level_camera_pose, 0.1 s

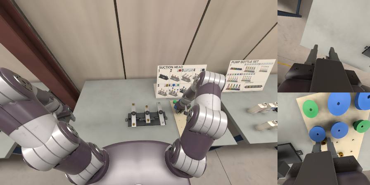R 335 758 405, 0 100 0, 100 0 5, 24. L -430 594 258, 0 100 -1, 94 0 34, 40. Base. Camera 783, 0 78 63, 100 0 0
R584689351500600500600500505024 L392648315500600499594500534040 B500500500

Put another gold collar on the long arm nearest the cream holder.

R584689351501600500600499504009
